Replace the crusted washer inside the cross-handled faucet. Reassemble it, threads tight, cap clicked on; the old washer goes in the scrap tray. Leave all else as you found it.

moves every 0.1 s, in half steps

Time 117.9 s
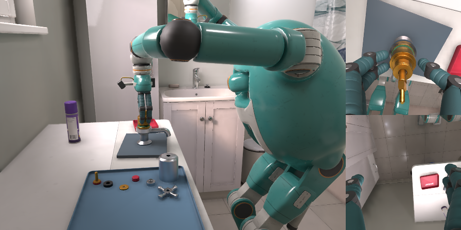C516 R520513572500600500507500400126t500425646i512574647m488574647e563486626 L474568476499600500483500598047t500533645i512469647m488469647e504504407

L500500500500610500500
L500500500500610500500
L501500499500610500500
L501500499500610500500e500498500
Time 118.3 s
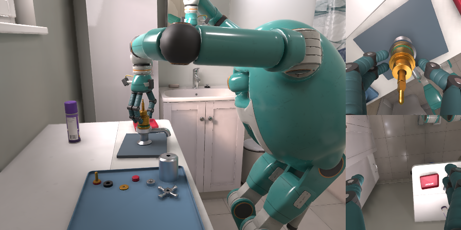C516 R520513572500600500507500400126t500425646i512574647m488574647e563486626 L474569476500600500553500585047t500533645i512469647m488469647e504506407

L500500500500610500500
L500498500501610501500
L500500500501612501500
L500500497499610501500
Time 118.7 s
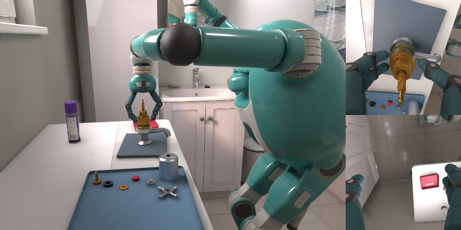C516 R520513572500600500507500400126t500425646i512574647m488574647e562486626 L474568475500600501600500507047t500533645i512469647m488469647e504507407

L500500500499610501500
L500500500500610500500
L499500499500600500500e500498500
L499500499500584500500t500496500i500505500m500505500
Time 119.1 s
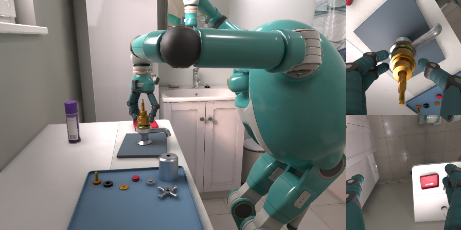C516 R520513572500600500507500400126t500425646i512574647m488574647e562486626 L474569475500600500574500433047t500533645i512469647m488469647e504507407

L500500500500558500500t500495500m500506500
L500500500500534500500t500495500i500505500
Lt500495500i500505500m500506500
L500500500500504500500t500495500i500505500m500506500
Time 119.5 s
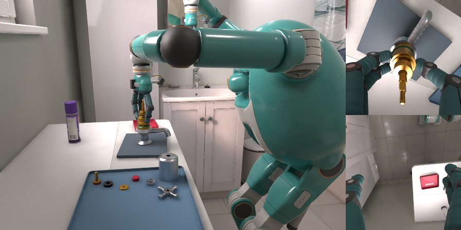C516 R520513572500600500507500400126t500425646i512574647m488574647e562486626 L474568475500600500551500414037t500528646i512474647m488474647e504507407

Lt500501500i500505500m500501500
Lt500494498i500505498m500506498
L500500500500492500500t500481493i500513495m500515495
L500500500500452500500t500470487i500521492m500523491
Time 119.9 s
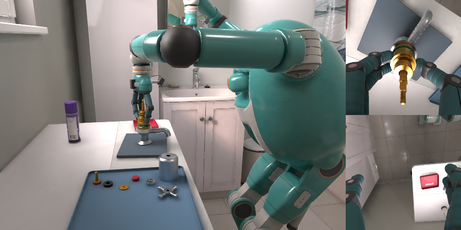C516 R520513572500600500507500400126t500425646i512574647m488574647e562486626 L474569475500600500553500415033t500527645i512477646m488476647e504508407

L500500500500412500500t500468485i500523491m500525490
L501498501500394500500t500469486
L501498501500390500500i500523491
L500498500500388500500e500490503
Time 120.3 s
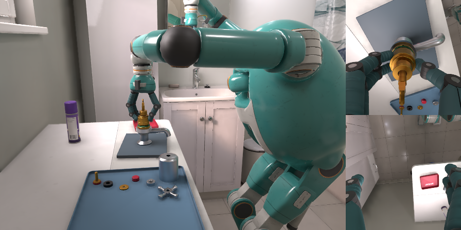C516 R520513572500600500507500400126t500425646i512574647m488574647e562486626 L474569475499600500596501472032t500525645i512477646m488476646e504507407

L500498500501388499500
L500498500501390499500
L500498500501390499500
L501498501499390499500
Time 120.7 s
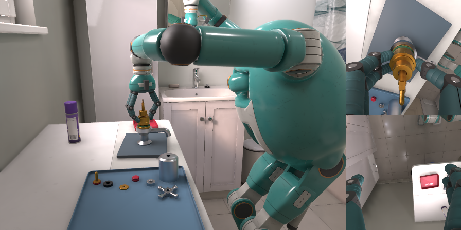C516 R520513572500600500507500400126t500425646i512574647m488574647e563486626 L474569475500600500585500553032t500525645i512477646m488476646e504506407

L501498501499390499500
L501498501500390500500e500488503
L500498500500388500500
L500498500501390499500
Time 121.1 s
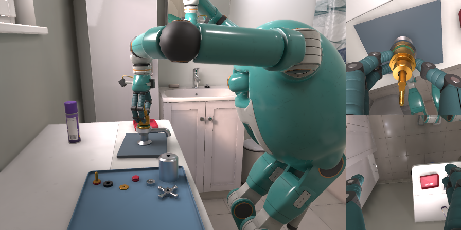C516 R520513572500600500507500400126t500425646i512574647m488574647e563486626 L474569475500600500518500598032t500525645i512477646m488476646e504505408

L501498501501390499500
L501498501500390500500
L501498501500390500500
L501498501500390500500
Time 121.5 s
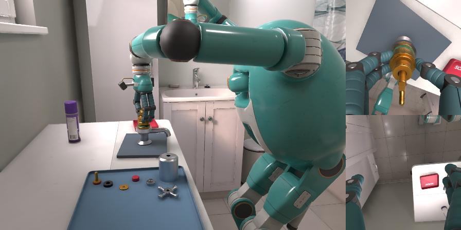C516 R520513572500600500507500400126t500425646i512574647m488574647e563486626 L474569475500600500448500585032t500525645i512477646m488476646e504504407

L501498501500390500500e500490503
L501498501500390500500
L501498501501390499500
L501496501501390499500
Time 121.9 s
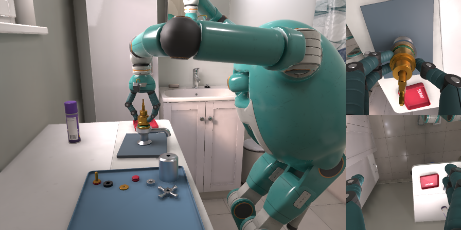C516 R520513572500600500507500400126t500425646i512574647m488574647e562486626 L474569475500600500400500508032t500525645i512477646m488476646e505503408

L501494501500390500500e501484501
L501494501500390500500
L501492501500390500500
L501492501500388500500
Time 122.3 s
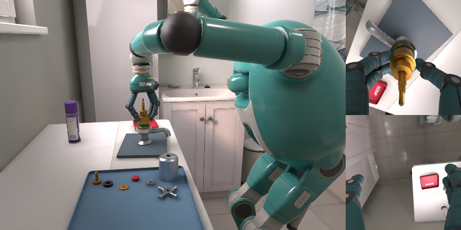C516 R520513572500600500507500400126t500425646i512574647m488574647e562486626 L474568475500600500427500431032t500525645i512477646m488476646e505500408

L500494500500390500500
L500494500501390499500
L500494500500396500500
L501496499500434500500
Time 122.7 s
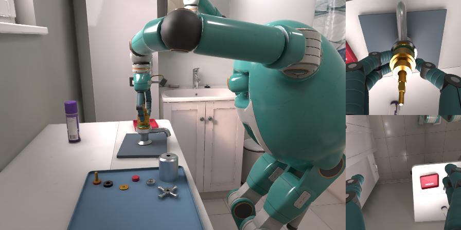C516 R520513572500600500507500400126t500425646i512574647m488574647e562486626 L474567475500600500500500400032t500525645i512477646m488476646e505499408

hold
hold
hold
L500484500
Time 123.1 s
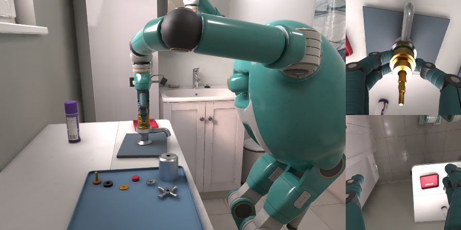C516 R520513572500600500507500400126t500425646i512574647m488574647e562486626 L474567475500600500510500400032t500525645i512477646m488476646e505499408

L500470500
L499466496500504500500
L501466489500508500500
L500474473500514500500e512480478
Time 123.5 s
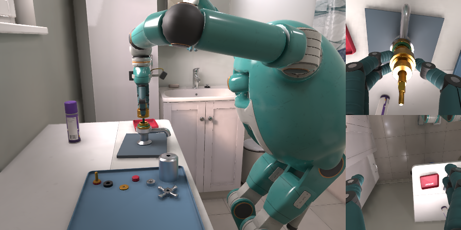C516 R520513572500600500507500400126t500425646i512574647m488574647e562486626 L474561474500600500507500400032t500525645i512477646m488476646e506496407

L499486455500516500500
L499496436500516500500
L498504421500516500500
L496510409500516500500
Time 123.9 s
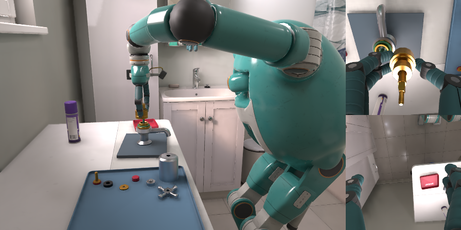C516 R520513572500600500507500400126t500425646i512574647m488574647e563486626 L474560461500600500494500400032t500525645i512477646m488476646e511495396

L498516402500516500500
L499518401500516500500
L499522401499516501500
L496524401499516501500
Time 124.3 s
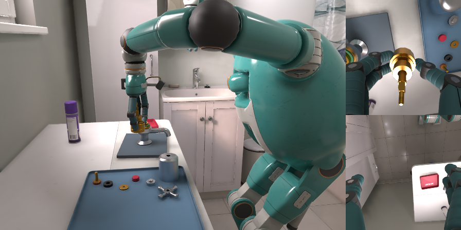C516 R520513572500600500507500400126t500425646i512574647m488574647e563486626 L473565439500600500482500402032t500525645i512477646m488476646e520497381

L498526402500516500500e545504451
L498528402500516500500
L498530402500516500500
L498532405500516500500
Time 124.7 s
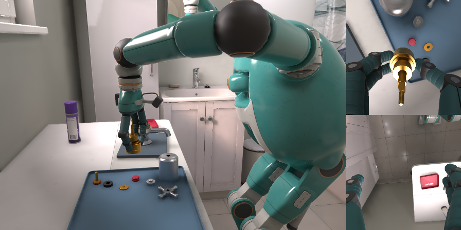C516 R520513572500600500507500400126t500425646i512574647m488574647e563486626 L473571417500600501470501405032t500525645i512477646m488476646e530500371

L498534405499518501500
L497536411499518501500
L498534421500516500500
L499532436500516500500
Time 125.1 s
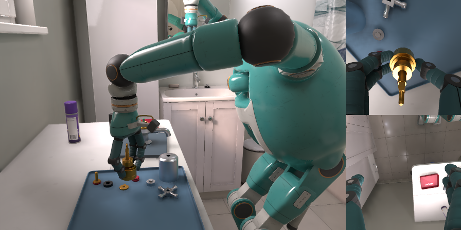C516 R520513572500600500507500400126t500425646i512574647m488574647e563486626 L472580397500600500458500409032t500525645i512477646m488476646e537503365

L500528452499516501500
L499524469499516501500
L500520479500516500500
L501514489500516500500
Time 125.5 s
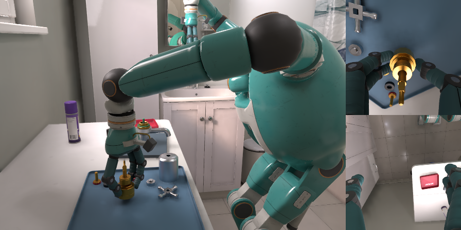C516 R520513572500600500507500400126t500425646i512574647m488574647e562486626 L472586389500600500447500415032t500525645i512477646m488476646e539505363

L500508494500516500500
L499502499
hold
hold
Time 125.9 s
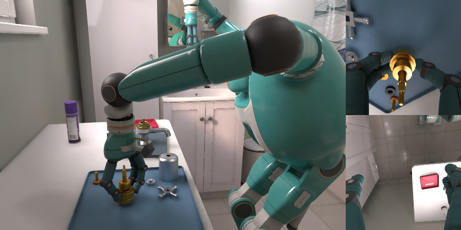C516 R520513572500600500507500400126t500425646i512574647m488574647e562486626 L472587388500600500441500419032t500525645i512477646m488476646e539506363

hold
L501500501
L501504501
L500506500
L500504500
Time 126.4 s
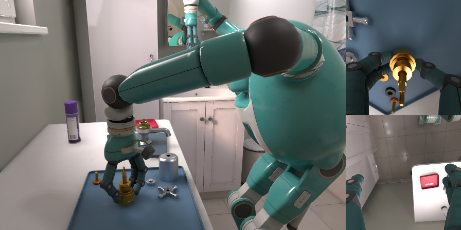C516 R520513572500600500507500400126t500425646i512574647m488574647e562486626 L472588388500600500441500419032t500525645i512477646m488476646e539506363

L500502500t500484495i500512496m500513496
Lt500500501i500500501m500501500
Lt500501500i500499500m500499500
Lt500502500i500498500m500498500
Lt500503500i500497500m500497500
Lt500507500i500491500m500491500
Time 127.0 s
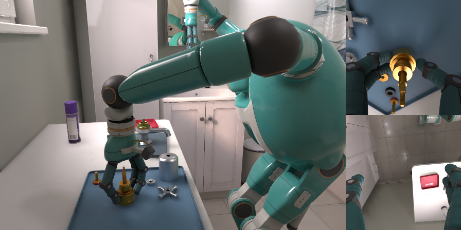C516 R520513572500600500507500400126t500425646i512574647m488574647e562486626 L472589388500600500441500419039t500529645i512473646m488473647e539507363

Lt500508500i500491500
Lt500505500i500494500m500494500
Lm500498500
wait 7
L500486500e503486500
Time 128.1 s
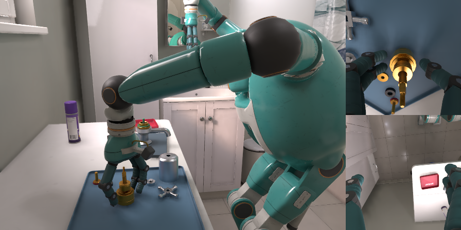C516 R520513572500600500507500400126t500425646i512574647m488574647e562486626 L472589388500600500441500419052t500535645i512466646m488466647e539507363

L500470500
L500456500
L501448501
L500440500
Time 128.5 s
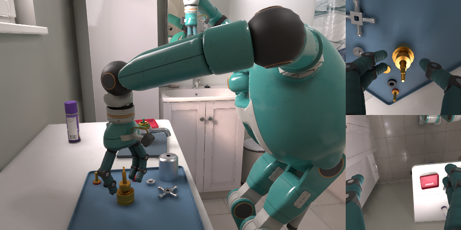C516 R520513572500600500507500400126t500425646i512574647m488574647e563486626 L472580389500600500441500419052t500535645i512466646m488466647e540502363

L500438500
L500438503500502500500
L501444507499504499500t500496500i500504500m500504500
L502452523499506499500t500488500i500512500m500512500
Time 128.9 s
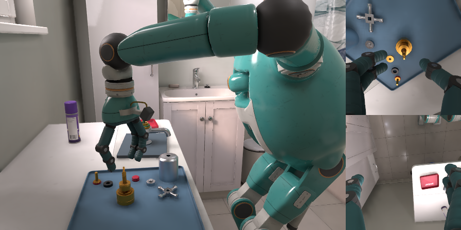C516 R520513572500600500507500400126t500425646i512574647m488574647e563486626 L472566389500600500440500420051t500534645i512467646m488467647e542498363

L501460543500506500500m500512500
L500466565500506500500t500489500i500511500m500512500
L500470584500506500500t500493498i500506498m500506498e469488523
L502478595500506500500t500498500i500502500m500503500e463488528
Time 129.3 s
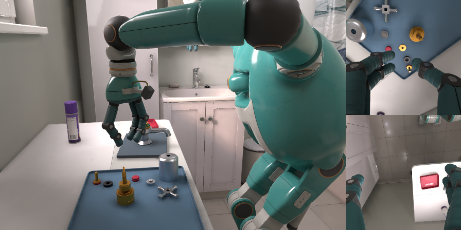C516 R520513572500600500507500400126t500425646i512574647m488574647e563486626 L472558403500600500436500423024t500521645i512480646m488480646e537496366

L501484602500506500500t500494499i500504499m500505499e456490535
L501490602500506500500t500485494i500512496m500513496e451496539
L501492605500508500500t500498500i500502500m500502500e450496543
L502496603501508499500t500505502i500498501m500497501e448498550
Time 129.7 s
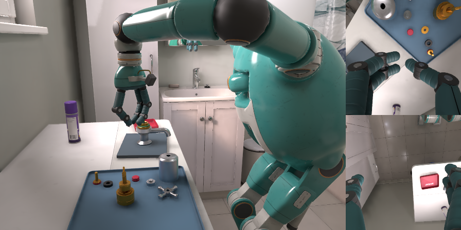C516 R520513572500600500507500400126t500425646i512574647m488574647e562486626 L473556425499600500432499426006t500511642i512487644m488488644e527494375

L502498603501506499500i500495503e449496554
L502502603500506500500
L502506603500506500500m500498501
L499510603500506500500
